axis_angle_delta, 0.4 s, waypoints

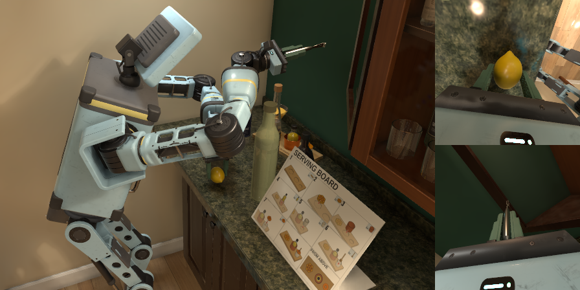R 651 -51 1418, 98 15 16, 20 -89 -40, 13. L 390 -9 915, 1 -2 -100, -99 -15 0, 56. Base. Camera 145 -1387 1891, 15 84 -52, 99 -16 2

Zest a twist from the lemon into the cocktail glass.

right position: -0.1 0.0 0.0; gripper: 0.0
left position: -0.3 3.3 6.6; rotation: 0.54 0.76 -0.36 8.3; gripper: 5.0
base: 0.0 0.0 0.0
